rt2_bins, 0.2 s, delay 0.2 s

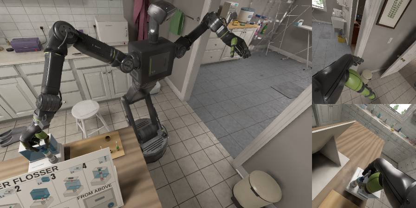R 228 -734 182, 16 0 -99, -13 -99 -3, 11, tips 15 29 125, 15 66 125, 6 44 74, -10 40 66, -22 39 59. L 441 297 478, 73 -28 -62, -33 -94 3, 96, tips 15 12 123, 21 -106 124, 4 -106 125, -13 -107 122, -28 -104 102. Base. Camera 753 -555 781, -55 48 -69, 59 80 8

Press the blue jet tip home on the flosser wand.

0 127 129 127 129 127 128 226 128 128 128 128 128 128 128 128 128 128 128 128 128 128 128 128 128 128 128 128 128 0 128 128 128 128 128 128 128 128 128 128 128 128 128 128 128 128 128 128
